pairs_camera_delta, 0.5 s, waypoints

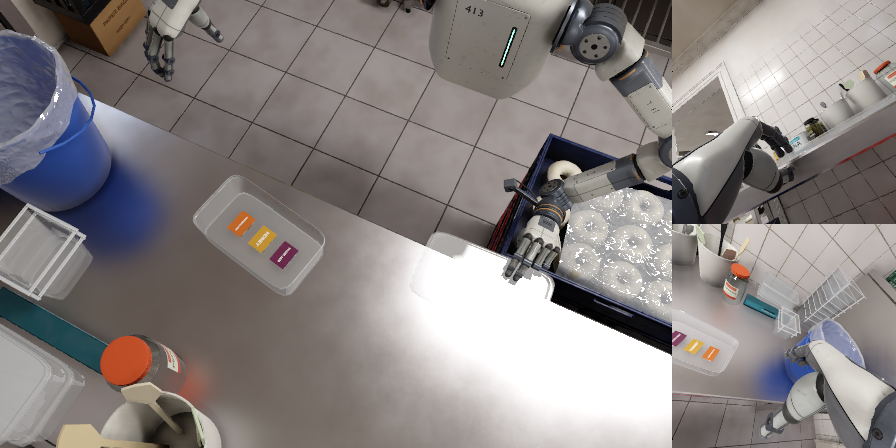R -255 -300 952, 4 40 92, -73 64 -25, 96, tips 15 -12 123, 21 106 124, 4 106 125, -13 107 122, -28 104 102. L 366 100 1107, -47 88 7, 20 3 98, 17, tips 15 -32 124, 24 -63 125, 6 -65 125, -10 -40 66, -21 -39 59. Camera 1926, -4 -40 -92

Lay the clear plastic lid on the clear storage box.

R: position x=+0 y=+0 z=+0 rotation rx=+0.3 ry=-0.1 rz=+0.0 | L: position x=+0 y=-1 z=+0 rotation rx=+0.3 ry=+0.2 rz=+0.4 grip=-10 thumb thumb_x=+1 thumb_y=-8 thumb_z=-1 index index_x=+0 index_y=+5 index_z=-1 middle middle_x=+0 middle_y=+6 middle_z=-1 ring ring_x=+0 ring_y=+0 ring_z=+0 little little_x=+0 little_y=+0 little_z=+0
